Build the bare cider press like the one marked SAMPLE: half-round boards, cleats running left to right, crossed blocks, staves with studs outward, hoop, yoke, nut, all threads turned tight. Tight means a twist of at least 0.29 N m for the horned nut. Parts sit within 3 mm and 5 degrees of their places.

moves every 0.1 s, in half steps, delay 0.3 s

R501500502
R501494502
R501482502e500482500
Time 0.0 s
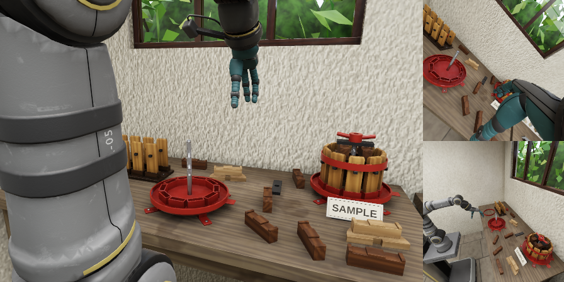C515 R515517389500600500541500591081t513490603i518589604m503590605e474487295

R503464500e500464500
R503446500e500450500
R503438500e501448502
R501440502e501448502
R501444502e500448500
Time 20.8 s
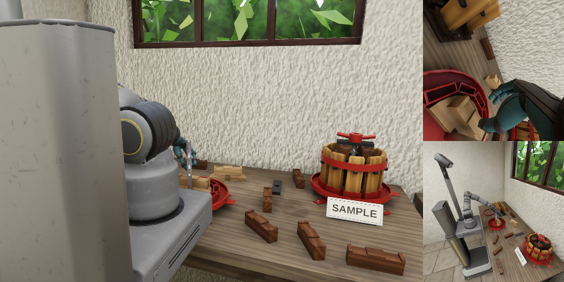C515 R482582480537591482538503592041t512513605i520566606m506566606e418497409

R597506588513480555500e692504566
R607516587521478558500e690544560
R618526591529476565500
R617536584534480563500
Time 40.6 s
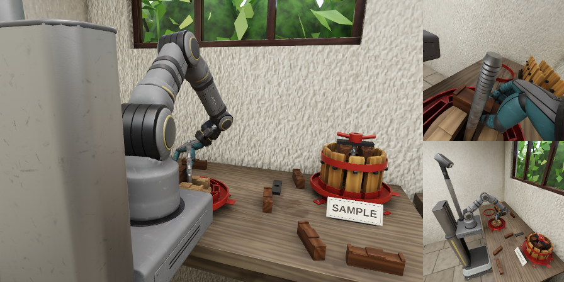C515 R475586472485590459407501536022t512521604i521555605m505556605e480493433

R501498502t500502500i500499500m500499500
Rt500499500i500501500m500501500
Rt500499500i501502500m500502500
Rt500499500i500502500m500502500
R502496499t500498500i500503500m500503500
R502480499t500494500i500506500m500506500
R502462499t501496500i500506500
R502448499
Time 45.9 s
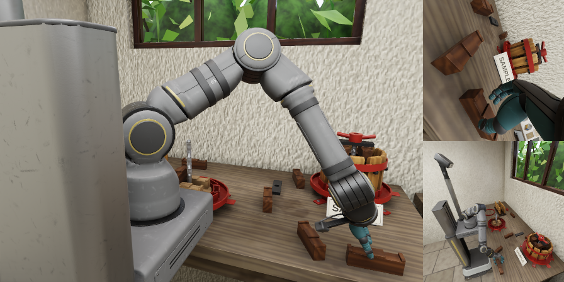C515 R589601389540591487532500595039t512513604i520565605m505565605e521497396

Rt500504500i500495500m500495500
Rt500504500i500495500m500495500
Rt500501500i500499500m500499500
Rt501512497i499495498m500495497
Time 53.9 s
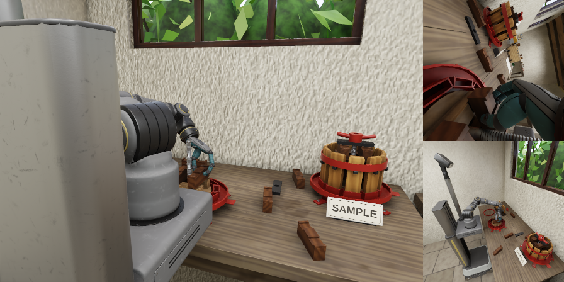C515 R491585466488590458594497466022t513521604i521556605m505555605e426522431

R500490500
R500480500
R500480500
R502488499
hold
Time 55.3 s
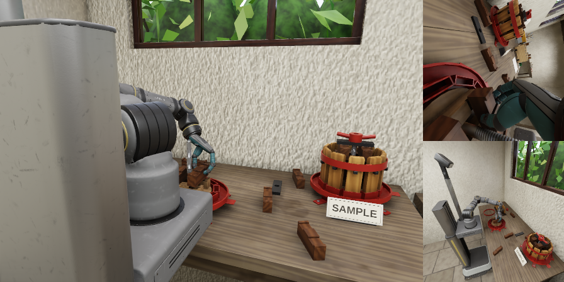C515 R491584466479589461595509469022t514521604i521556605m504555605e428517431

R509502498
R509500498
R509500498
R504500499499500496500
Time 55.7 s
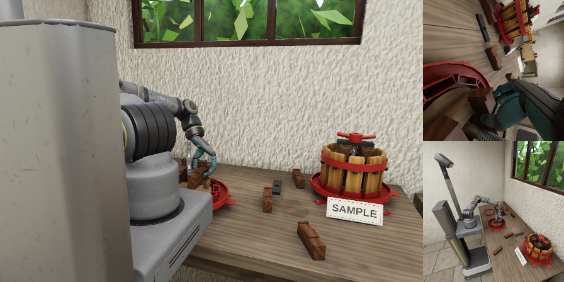C515 R492585466474589462594514469022t514521604i521556605m504555605e430515432

R502500499498500491500
R498500501495498488500t502530488m500487495
R497502500494500487500
R496502501494500487500
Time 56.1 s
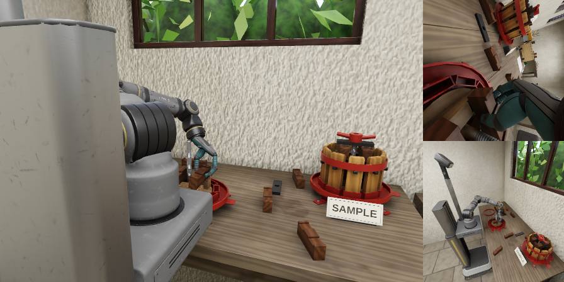C515 R493585465475589462594513469022t514521604i521556605m504555605e430516433

R497502503495500488500
R498502501498498491500
R500502500
hold
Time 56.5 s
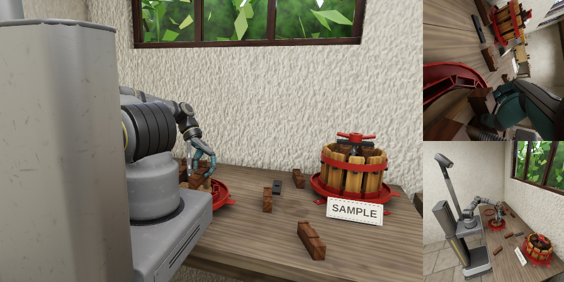C515 R492586466483590459595504469022t513521604i521556605m505556605e428518432

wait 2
Rt501523492i498489496m500490496
Rt500508498i499496499m500496499
Rt500499500i500501500m500501500
Rt500499500
Rt500499500i500502500m500502500
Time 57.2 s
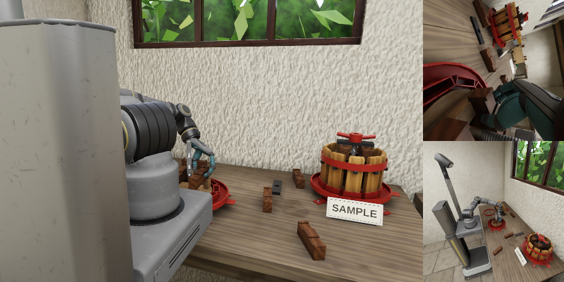C515 R492586466486590458595501469022t513521604i521556605m505556605e427520431

R501496502t500499500i500502500m500502500
R501480502t500495500i500506500m500506500
R503460500t500494500i500506500m500506500
R504444499t500496500e498482494
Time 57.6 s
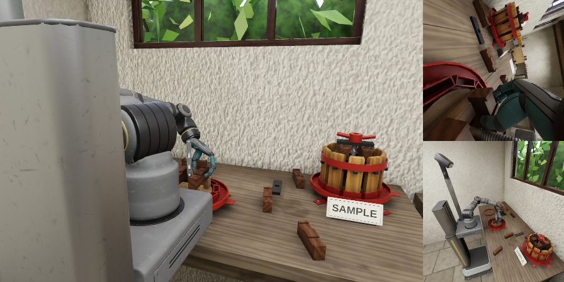C515 R492586466485590458595501469027t513518604i520558605m505558605e427520431

R509438498t500499500
R530452504t500498500i500503500m500504500
R553474507
R590504509500496500500
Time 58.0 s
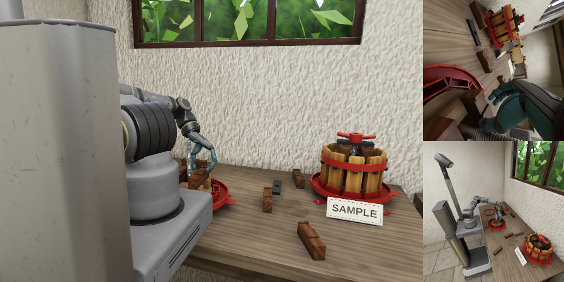C515 R492579466485590458595501469038t513514604i520564605m505564605e427517431

R617524507500494500500
R637540503502490499500
R648548499502490499500e583532547
R651554497503488497500e592536545
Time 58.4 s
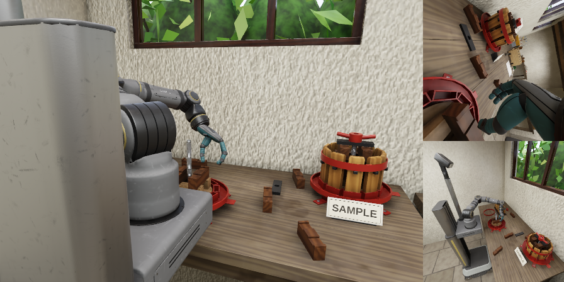C515 R502575467486590458596501470042t513512604i521566605m505567605e431516433

R648558496503490497500e597540538
R638560497504490499500e593540528
R619562497504490499500
R582558497
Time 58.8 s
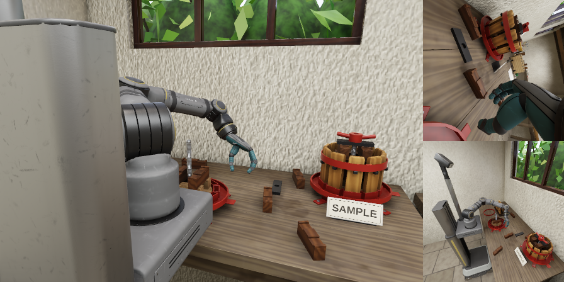C515 R527584467489590458597501476042t513512604i521566605m505567605e445521442

R547552499
R518534500
hold
hold
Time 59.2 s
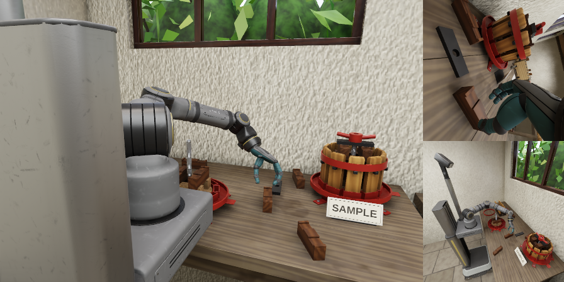C515 R545593467491590458598501480042t513512604i521566605m505567605e461527446

hold
R500516500
R501530502500498497500t500504500i499497500m500497500
R503544500t500506500i499495500m500495500
R502542499m500495500
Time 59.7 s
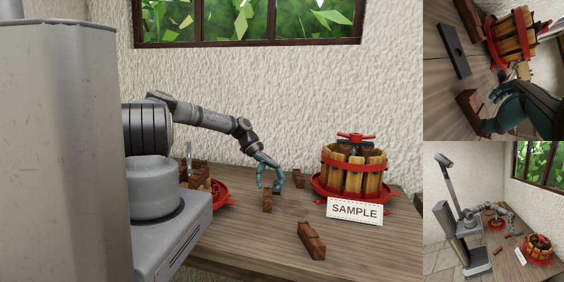C515 R547597467491591459598501481042t513512604i521566605m505567605e463530446

R502530499500500500500t500504500i500495500m500495500
Rt500504500i500496500m500495500
Ri500496500m500495500
Rt500504500i500495500m500495500
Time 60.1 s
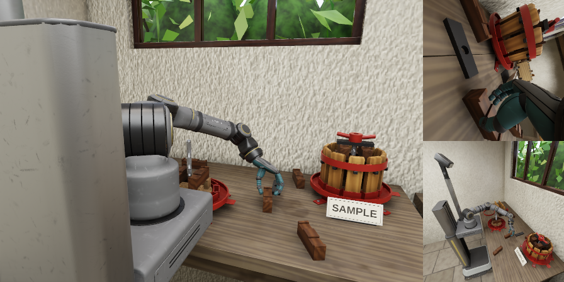C515 R547603467493591459598499482034t513516604i520562605m505563605e464533447

Rt500504500m501495500
Rt500501500i501500500m500499500
Rt501512497i499496499m500495498
Rt502524492i499490497m499490495
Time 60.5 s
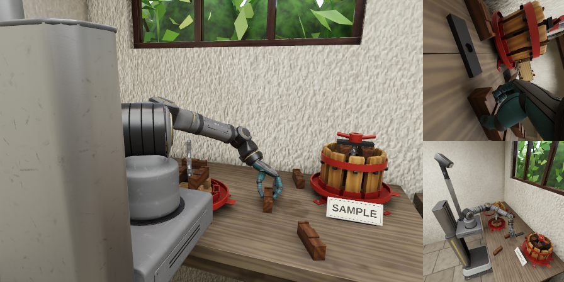C515 R547605467493591459598499482026t513519604i520558605m505558606e464534446

Rt503531488i498486495m499486493
R500496500t503528488i498486495
R499480498500502500500t503529489i498484495m500485494
R492460497500506500500
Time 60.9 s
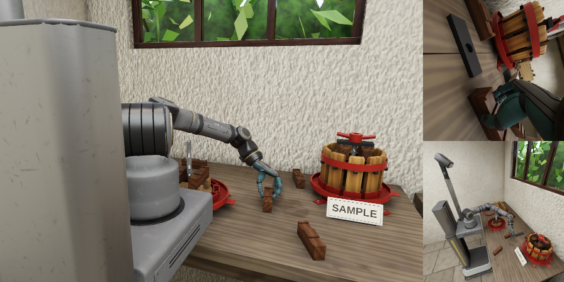C515 R547605467493591459598500482023t513521604i520557605m505557605e464534446

R477440491498520501500
R454428484496538501500t503529488i498485495
R429420476494558502500
R410416469493574504500e483468496
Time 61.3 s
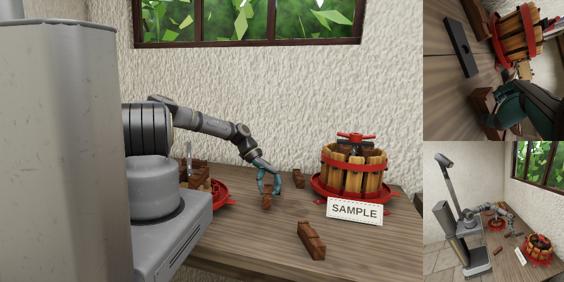C515 R546601467492591459598500480022t513522604i520556605m506556605e463533446

R396414463494584505500e483466496
R388416462494590505500
R382422462497592505500
R381428463495594504500
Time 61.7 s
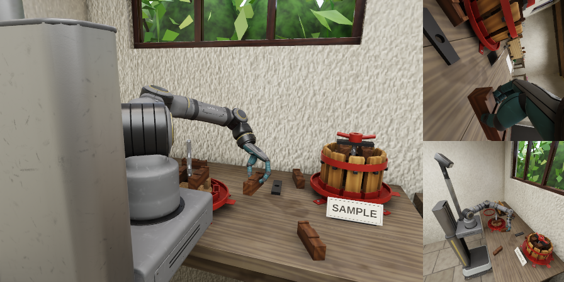C515 R534588462477590462585500448022t513522604i519556605m506556605e460527446

R381442466497594503500e475424477
R380454469498594501500e477406467
R380468474500592497500e478394456
R382480480499590496500e480398449
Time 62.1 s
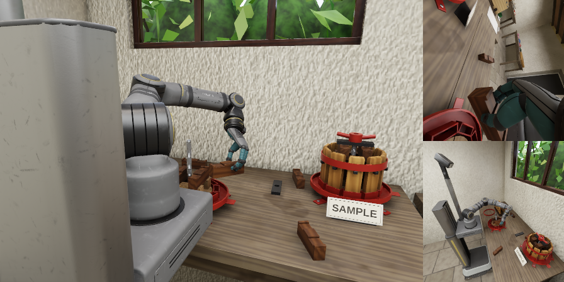C515 R513575457459589479546500411022t513522604i519556605m506556605e456519444

R397492491498582494500e488412450
R416502501498570494500e497430457
R446516507497548497500e500464476
R469524511499530498500
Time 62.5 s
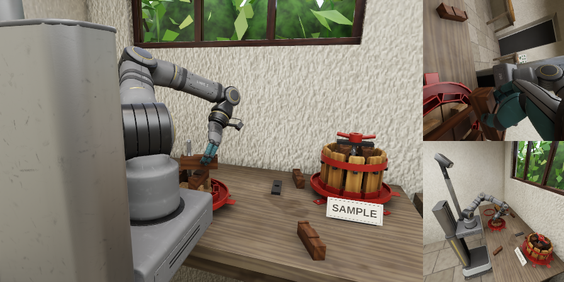C515 R492570453456590504493501400022t513522604i519556605m506556605e451502438

R489522509
R498512504
hold
hold
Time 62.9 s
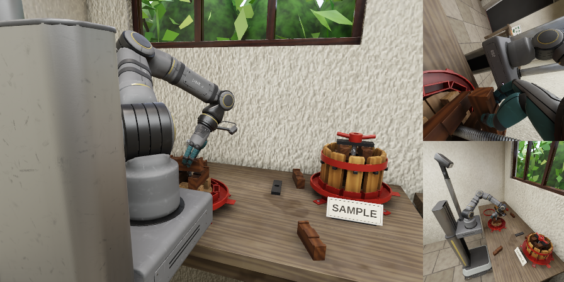C515 R483572455461591515465500406022t513522604i519556605m506556605e451494433

R503502500501496504500
R504506502501494510500e521498506
R504510502501494510500
R506510500501494510500e525496505
R503514500e517502504
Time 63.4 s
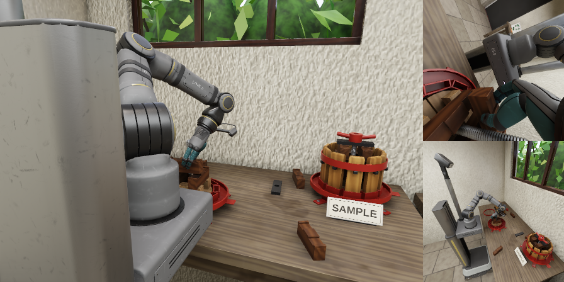C515 R483573455461591515465500406022t513522604i519556605m506556605e451495433

R502518499
R502514499
hold
hold
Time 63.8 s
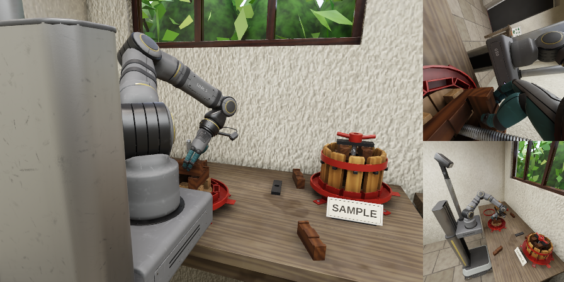C515 R483575455455588514468499405022t513522604i519556605m506556605e455495434

Rt501523493i499489497m499488496
Rt500508498i500496499m500496499
Rt500499500i500501500m500501500
R501500502t500499500
Rt500499500i500502500m500502500
R501496502t500498500i500502500m500502500
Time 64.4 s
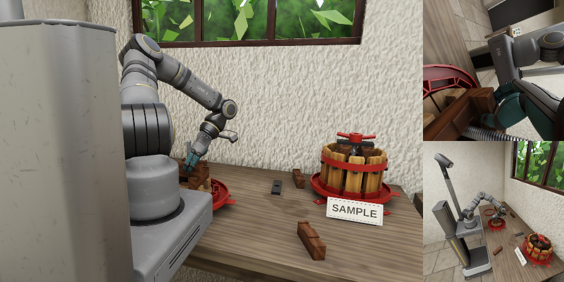C515 R483577455455588514468499405023t513521604i519557605m506556605e456496435

R500480500t500495500i500506500m500506500
R502460499t500494500i500506500
R503444497t500496500i500504500
R507440496500496500500
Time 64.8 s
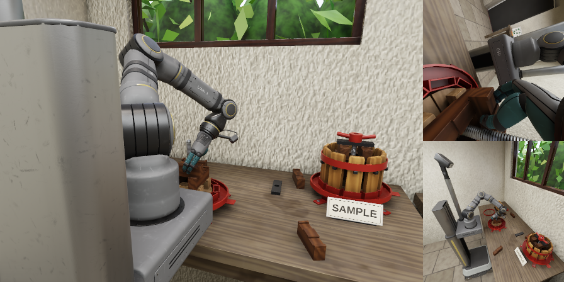C515 R483577455455588514468499405028t513519604i519559605m506559606e456496435

R522454489500486500500t500497500i500503500m500504500e513474484
R543474479500470500500
R571498465499452498500
R593516454500436497500
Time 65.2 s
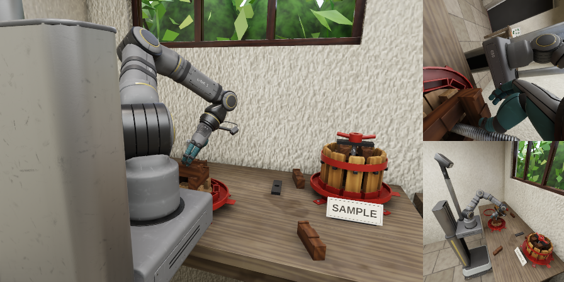C515 R483569455455588514469499405038t513514604i519564605m506564606e455491432

R612530443500422497500
R624538435500414497500
R630542430500408497500
R630544430502406496500
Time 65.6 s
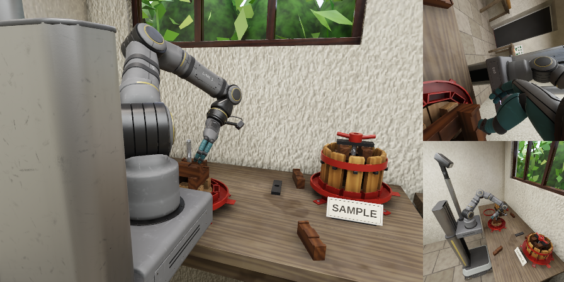C515 R493567450454589503492499400043t513512604i520567605m506567606e459491432

R630546430503404497500
R630546430503404497500
R631548429503406497500
R630550427503406497500
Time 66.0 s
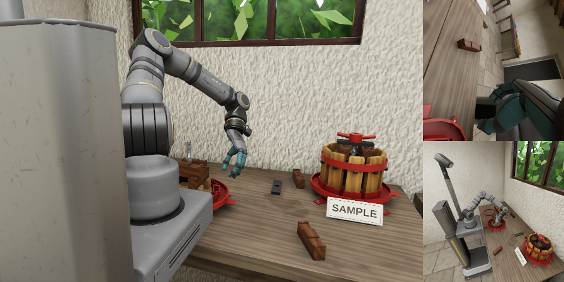C515 R515574438459589480543500410043t513512604i520567605m506568606e462493434

R626552428503406497500
R620552431503410497500
R607552437503420497500
R590550448504434499500
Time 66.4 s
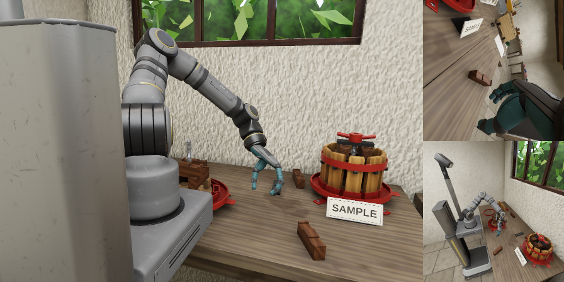C515 R538582425476590463585501447043t513512604i520567605m506568606e466492434

R561548463504454499500
R537544479502472499500
R515530490502486499500
R506516498
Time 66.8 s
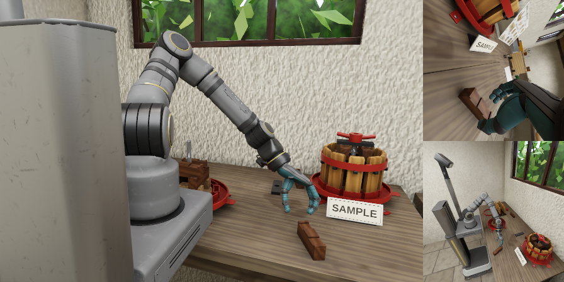C515 R558591414496590457600501493043t513512604i520567605m506568606e476494435

hold
hold
hold
R501514502
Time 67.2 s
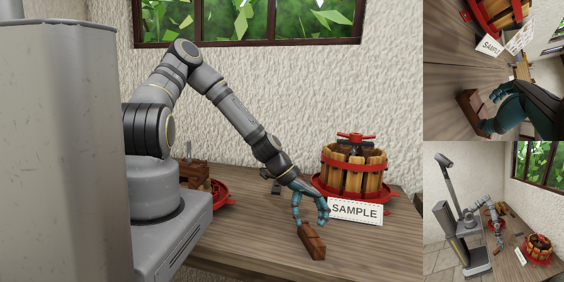C515 R563597411502591458600501506043t513512604i520567605m506568606e481498436

R503528500t500504500i500497500m499496500
R503542500t500506500i500495500m499494500
R500542500
R500530500t500505500i500495500m500494500
R500514500t500504500i500495500m500494500
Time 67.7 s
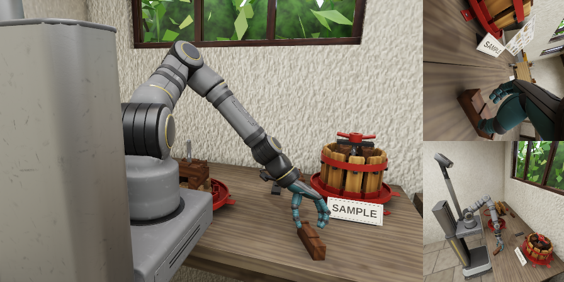C515 R563599411502591458600500506043t513512604i519567605m506567606e481500437

Rt500504500i500495500m500494500
Rt500504500i500495500m500494500
Rt500499500i501495500m500499499
Ri501497500
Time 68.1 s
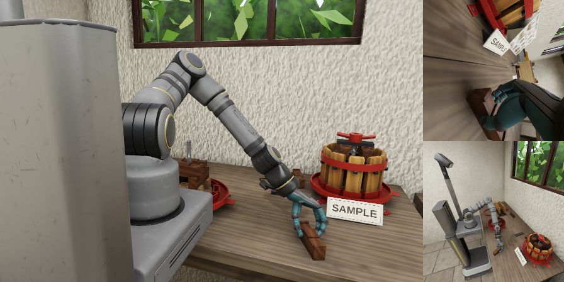C515 R563605411502591458600500506031t513517605i519561605m505561606e482505439

Rt501512497i500496498m500494497
Rt502525492i498491497m500488496
Rt503533487i498487495m499485494
R500496500t503531488m499485494
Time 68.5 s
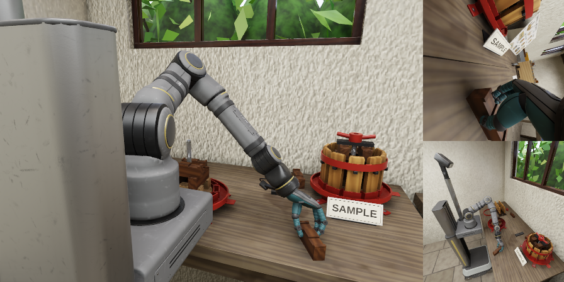C515 R563605411502591458600500506027t513517605i520556606m505557605e482505439

R498480504t503529489
R491460511500498500500
R468442536500492503500
R443434563500486506500
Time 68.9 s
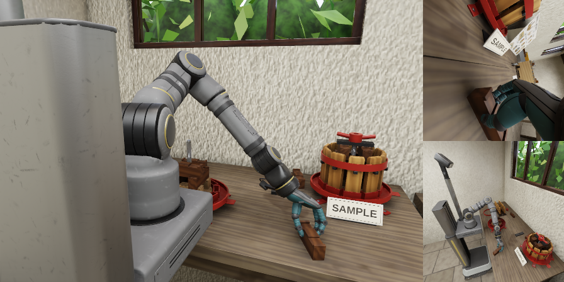C515 R563605411502591458600500506022t513521604i520556605m505556605e482505439

R417432590501478510500
R402434606499474511500
R391436616499472511500
R388438618499470511500
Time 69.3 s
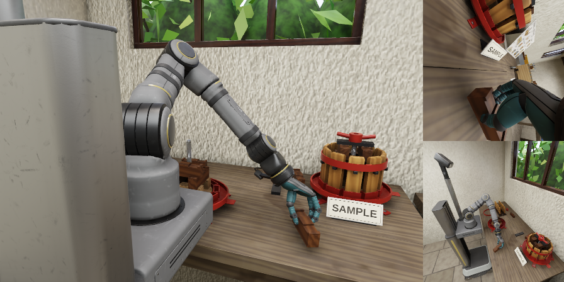C515 R558597416503591458600502510022t514521604i520556605m505555605e476497437

R385442618498468510500
R382444618498466510500
R380448618495464507500
R375452616497460505500
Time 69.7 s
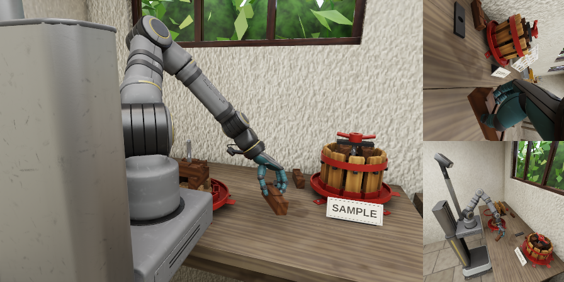C515 R540585435504591459596508526022t514521604i520556605m505555605e461485427

R371458611496454501500
R366462608499450498500
R360468598500442494500
R358476583505434490500
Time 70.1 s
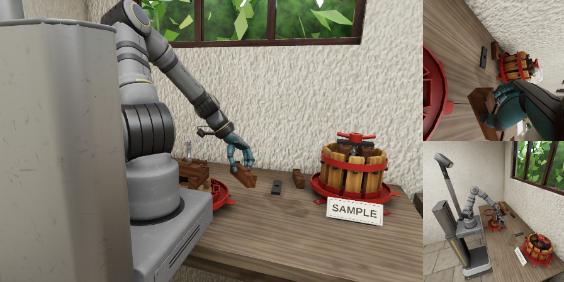C515 R520576455509591458588512546022t514521604i520556605m505555605e451479418

R373486552511428491500
R395498519515428493500
R432514492515444495500t501529488m500485493
R460526482509462498500
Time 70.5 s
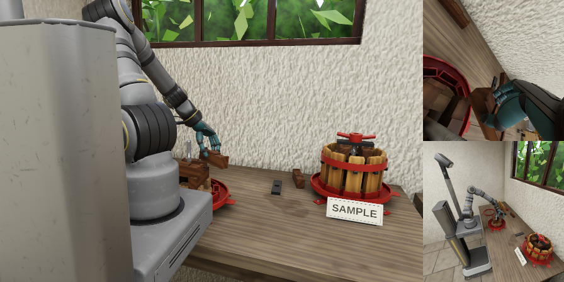C515 R496570473525590464568510572022t514521604i520556605m505555605e444478411

R484524485504482499500
hold
hold
hold
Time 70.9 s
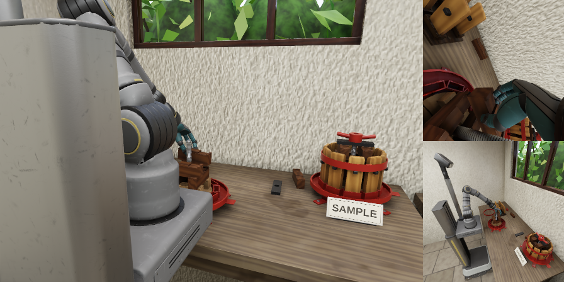C515 R481572475539591483538501592022t513521604i520556605m505555605e437477402

R503502500499500496500
R503504500499500490500
R501508502500498487500
R501508502
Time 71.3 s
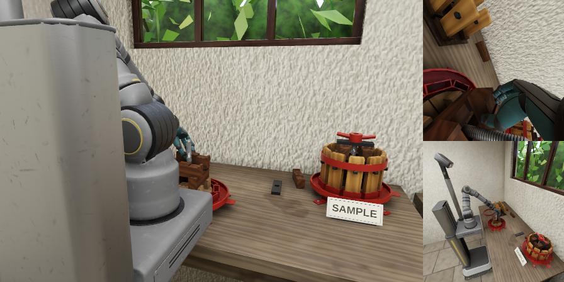C515 R481573474539591485535500594022t513521604i520556605m506555605e435478401

R501514502
R503518500499500498500
R503516500
hold
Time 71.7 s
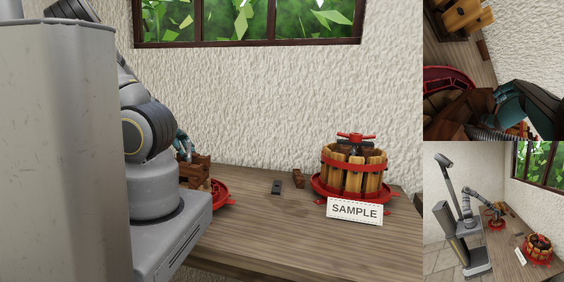C515 R481575474545588485535499594022t513521604i520556605m506555605e431481402

hold
hold
R503500500t501515496i499493498m500492497
R503498500t501500500i500499500m500499500
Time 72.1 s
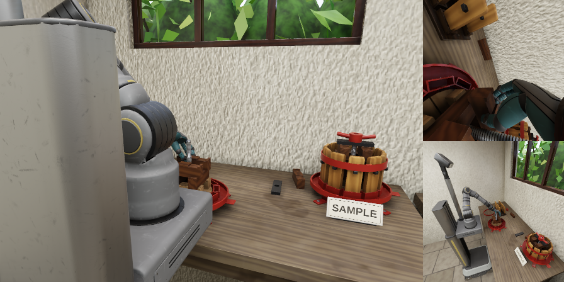C515 R481577474545588484535499594022t513521604i520556605m506555605e429483403

Rt500499500i500501500m500501500
Rt500499500i500502500m500502500
Rt500499500i500503500m500502500
R503496500t500498500i500503500m500503500
R503478500t500494500i500506500m500506500
R501458502t500496500
R501442502500502500500
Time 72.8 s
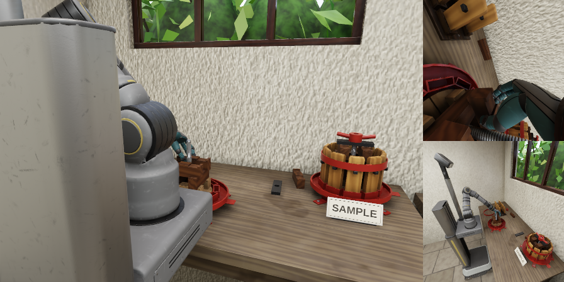C515 R481577474545588484535499594027t513518604i521558605m506558605e429482403

R502436506501506502500i499502500m500503500
R504448520500520503500t500497500i499504500m500504500
R512468535501538507500
R536490548505560515500
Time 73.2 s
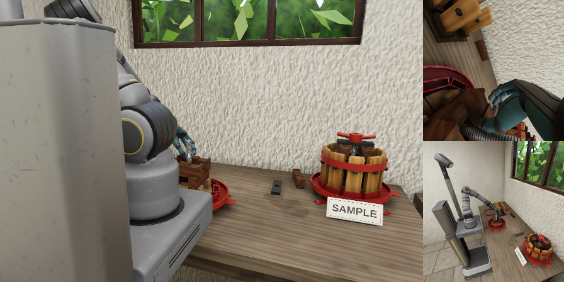C515 R481571475545588484535499594037t513514604i521563605m506563605e433478400

R560506551508574522500
R582516548514578522500
R586518544514572519500
R577514540512552514500
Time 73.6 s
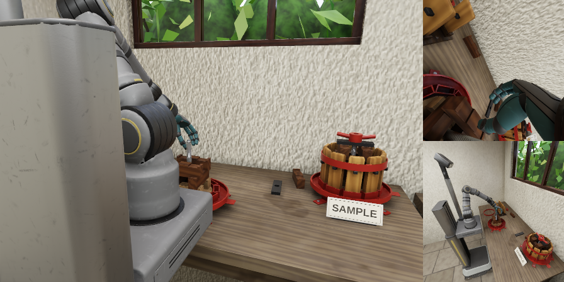C515 R482564479538590477552500585043t513512604i520567605m506567605e438477403

R561508534509530508500
R537502521505512503500
R518500508
hold
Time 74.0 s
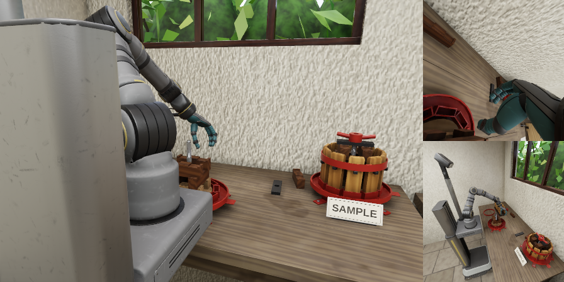C515 R495567487516595472583503555044t513511604i520567605m506567605e442484419

hold
hold
B503494500
B509484500
